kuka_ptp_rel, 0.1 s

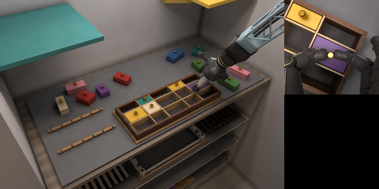R joints 31 24 4 122 56 15 4, 664 -250 61, 48 2 -88, 8 -100 2, 11, tips 0 -20 158, 30 94 177, 0 14 161, -30 94 177. Torso joints 442. Camera 316 611 793, 46 -58 -67, -78 -63 0

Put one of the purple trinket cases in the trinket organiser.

GRIP(13.2)
SET_thumb({thumb_x 0.0, thumb_y -2.5, thumb_z 0.8})
SET_middle({middle_x 0.0, middle_y 1.5, middle_z 0.2})
